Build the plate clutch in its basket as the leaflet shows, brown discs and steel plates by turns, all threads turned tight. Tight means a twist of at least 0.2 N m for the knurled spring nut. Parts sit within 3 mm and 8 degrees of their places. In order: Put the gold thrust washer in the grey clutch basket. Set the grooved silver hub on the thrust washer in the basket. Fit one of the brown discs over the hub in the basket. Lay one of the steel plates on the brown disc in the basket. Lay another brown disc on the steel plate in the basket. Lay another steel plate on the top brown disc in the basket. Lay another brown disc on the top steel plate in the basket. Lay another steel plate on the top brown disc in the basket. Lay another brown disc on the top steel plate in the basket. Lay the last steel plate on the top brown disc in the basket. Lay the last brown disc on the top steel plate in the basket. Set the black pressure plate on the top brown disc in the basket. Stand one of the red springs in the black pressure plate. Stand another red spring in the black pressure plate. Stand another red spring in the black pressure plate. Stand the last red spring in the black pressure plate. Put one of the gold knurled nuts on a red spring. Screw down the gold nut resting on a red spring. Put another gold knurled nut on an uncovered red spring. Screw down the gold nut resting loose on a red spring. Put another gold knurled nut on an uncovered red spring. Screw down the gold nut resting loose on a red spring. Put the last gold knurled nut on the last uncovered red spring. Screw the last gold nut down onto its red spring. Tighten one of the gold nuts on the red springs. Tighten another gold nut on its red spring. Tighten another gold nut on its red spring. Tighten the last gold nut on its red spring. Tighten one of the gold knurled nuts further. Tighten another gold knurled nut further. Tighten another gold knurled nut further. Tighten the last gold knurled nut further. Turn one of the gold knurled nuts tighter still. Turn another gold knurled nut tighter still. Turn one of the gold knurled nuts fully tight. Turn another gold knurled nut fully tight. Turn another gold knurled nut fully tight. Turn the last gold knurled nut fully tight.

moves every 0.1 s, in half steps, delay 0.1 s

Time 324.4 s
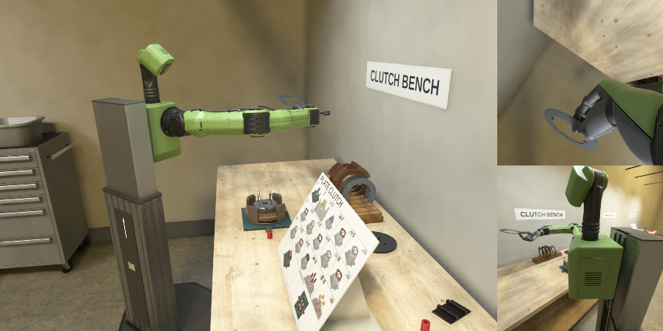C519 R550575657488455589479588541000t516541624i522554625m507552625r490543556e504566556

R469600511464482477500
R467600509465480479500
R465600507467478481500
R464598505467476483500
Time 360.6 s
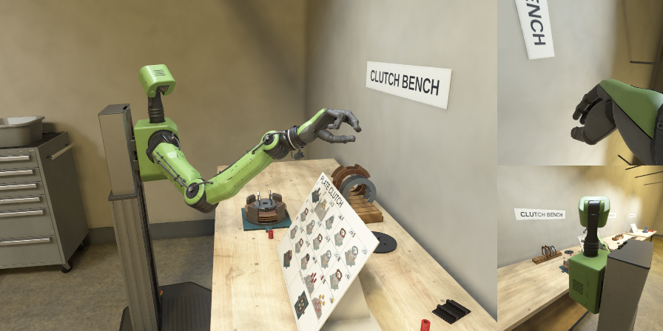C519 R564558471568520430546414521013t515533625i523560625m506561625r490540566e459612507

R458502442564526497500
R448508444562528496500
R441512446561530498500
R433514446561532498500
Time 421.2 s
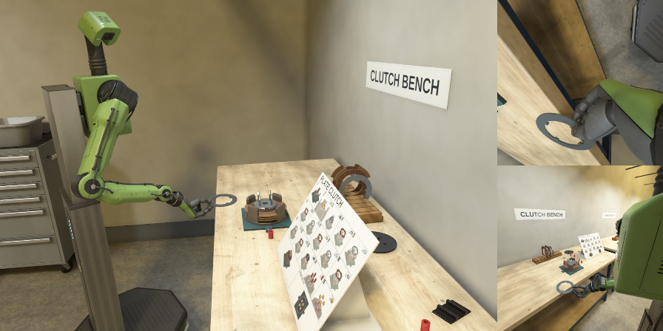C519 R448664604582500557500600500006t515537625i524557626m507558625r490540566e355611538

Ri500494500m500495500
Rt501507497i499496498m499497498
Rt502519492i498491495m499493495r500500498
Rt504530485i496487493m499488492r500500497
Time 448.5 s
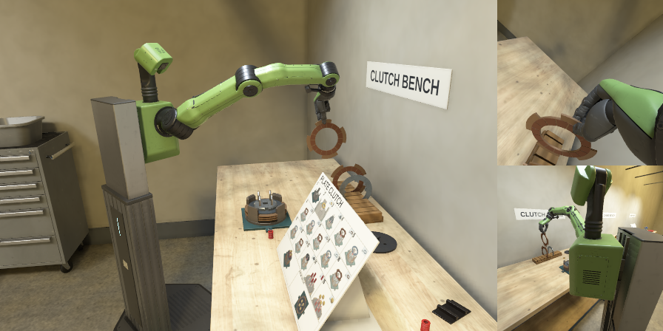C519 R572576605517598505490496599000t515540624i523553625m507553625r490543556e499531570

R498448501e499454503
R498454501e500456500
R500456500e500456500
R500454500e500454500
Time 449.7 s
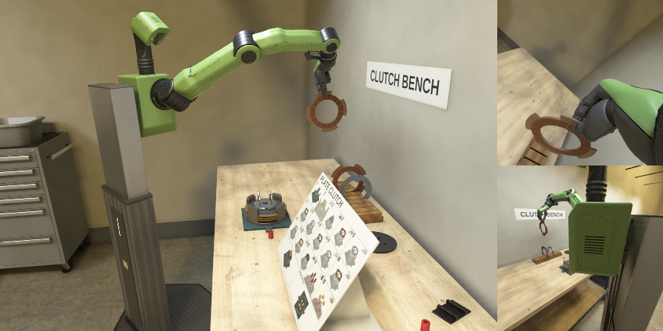C519 R571548605517598505490496599000t515539624i523552625m507552625r490543556e499503570

hold
hold
R498496501500500500500
hold
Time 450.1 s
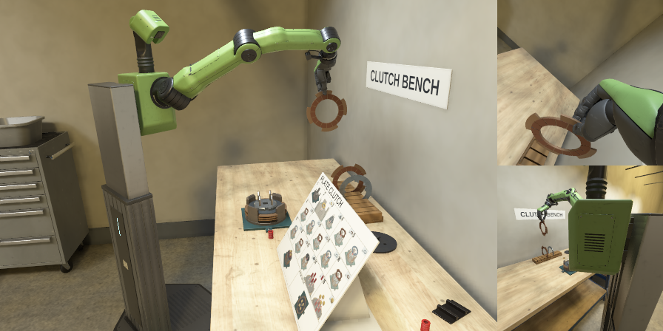C519 R572548605517598505490496599000t515539624i523552625m507552625r490543556e499503570

B500500495
B500500483
B500500469
R498498494 B500500455
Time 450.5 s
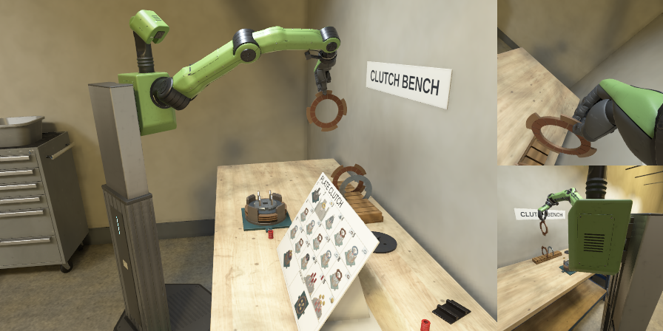C519 R571548603516599505492496600000t515539624i523552625m507552625r490543556e498502568

B500500445
R498498494t503520492i498490496 B500500435
B500500429
B500500424
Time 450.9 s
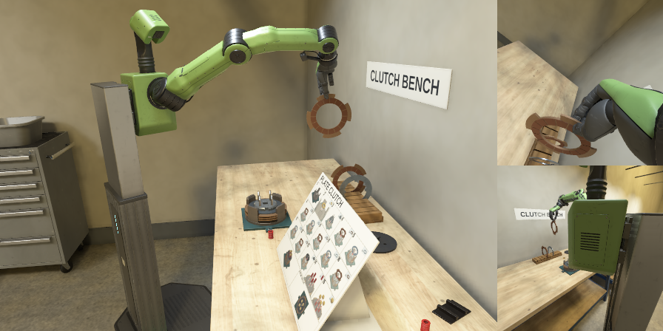C519 R567548574517599502507496600000t515539624i523552625m507552625r490543556e490503552

B500500422
B500500421
R499496498 B500500424
B500500429
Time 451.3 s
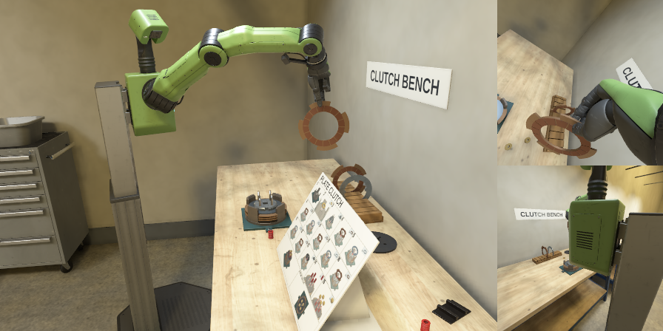C519 R554548534517599499529496596000t515539624i524552625m507552625r490543556e473503530

R500498503 B500500437
B500500447
B500500458
R502498504 B500500470
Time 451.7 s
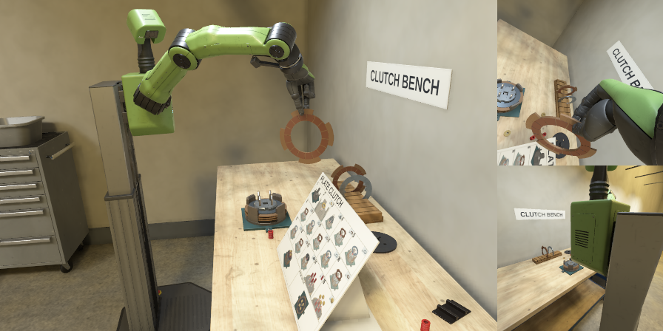C519 R535548504517598496547496588000t515539624i524552625m507552625r490543556e456503515

R504498505 B500500484
R504498508
hold
hold
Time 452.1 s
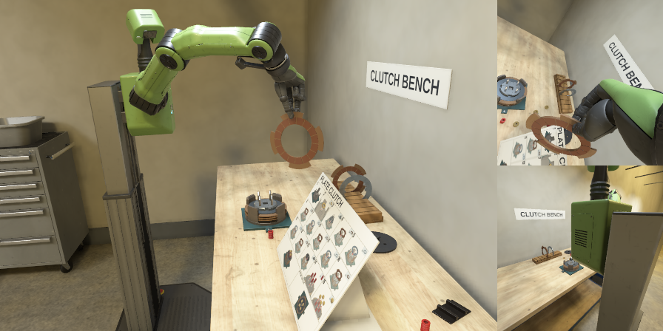C519 R529548496516598494552496585000t515539624i524552625m507552625r490543556e450502512

hold
hold
R496502502497488493500
R495506507494476484500
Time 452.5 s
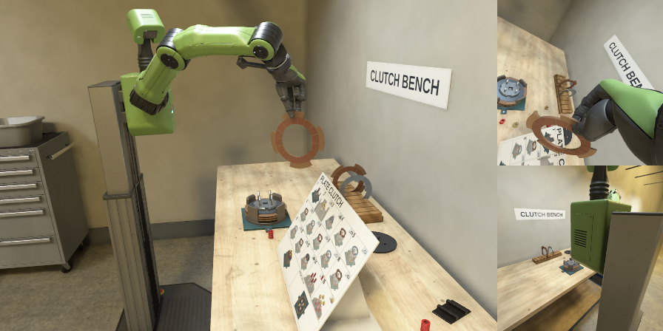C519 R529548496516598494552496586000t515539624i524552625m507552625r490543556e450502512

R493510510491462474500
R491512513489454467500
R491514516488450465500
R492516519487448464500
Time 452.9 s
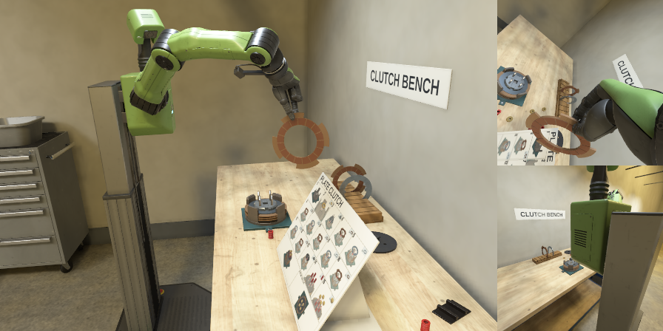C519 R529550498534594495528495596000t515539624i524552625m507552625r490543556e446503509

R492518521487448464500
R493520524488448462500
R493522527488450462500
R493524527488450462500
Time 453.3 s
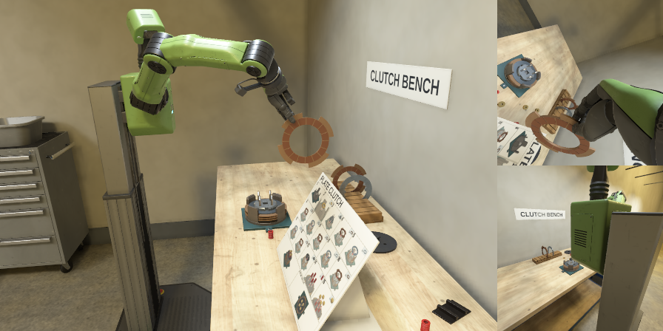C519 R529553503558581504491502600000t516539624i524552625m507552625r490543556e441505505

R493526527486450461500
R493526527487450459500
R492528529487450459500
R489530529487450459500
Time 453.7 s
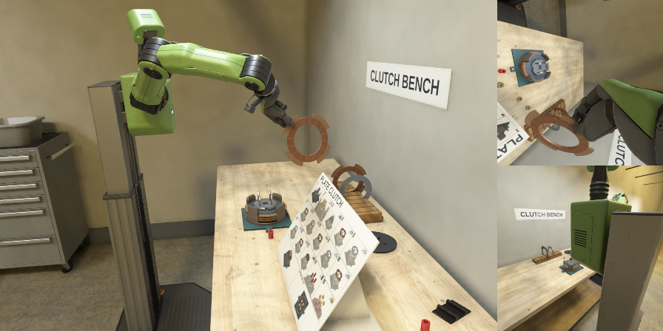C519 R528558509574564521459518589000t516539624i524552625m507552625r490543556e439508502

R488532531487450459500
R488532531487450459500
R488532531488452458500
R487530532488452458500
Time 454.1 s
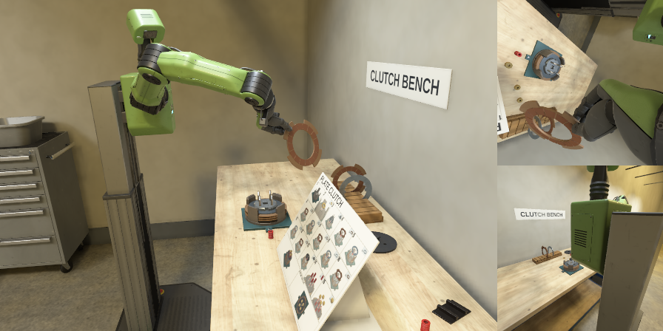C519 R526564516578544545438541567000t516539624i524552625m507552624r490543556e439512501

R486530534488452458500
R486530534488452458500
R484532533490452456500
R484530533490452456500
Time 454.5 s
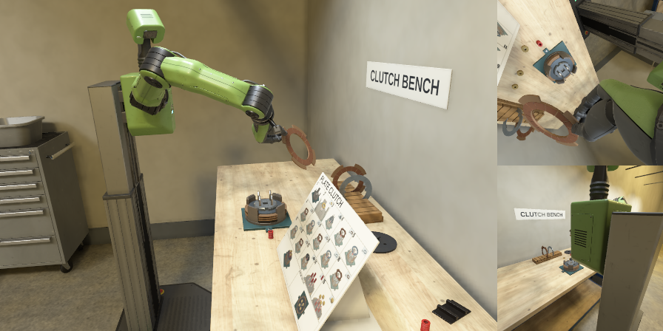C519 R523570524569526568436565541000t516539624i524552625m507552624r490543556e440514501

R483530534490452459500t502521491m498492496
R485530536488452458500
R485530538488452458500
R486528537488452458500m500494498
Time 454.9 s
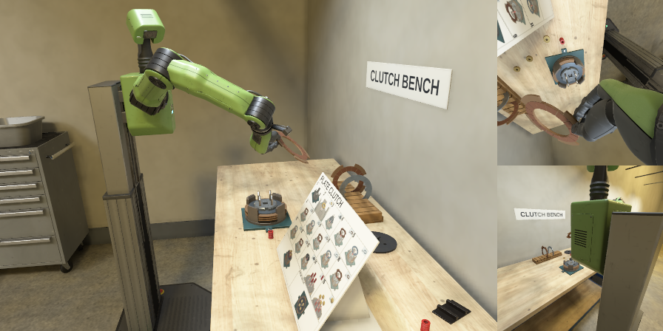C519 R518577531547513587449585514000t517539624i524552625m505551624r490543556e444514502

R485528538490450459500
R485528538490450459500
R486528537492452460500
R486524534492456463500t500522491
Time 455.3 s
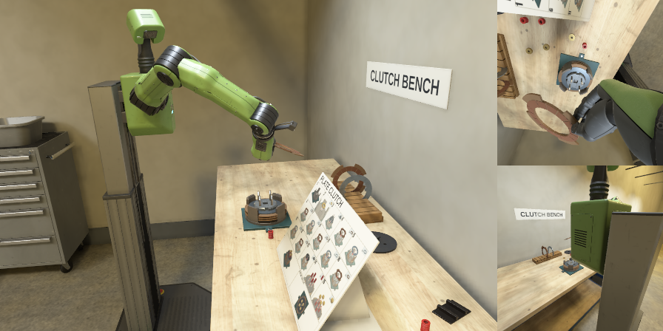C519 R514583540517511598475597493000t517539624i524553625m505551625r490543556e449513506

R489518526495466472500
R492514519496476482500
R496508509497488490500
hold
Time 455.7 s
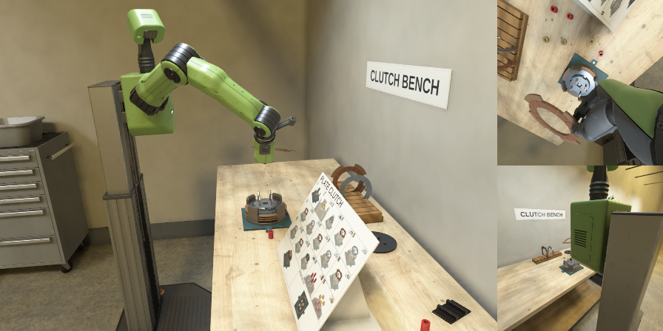C519 R511587545494515599499599485000t517539624i524553625m505551625r490543556e453512509

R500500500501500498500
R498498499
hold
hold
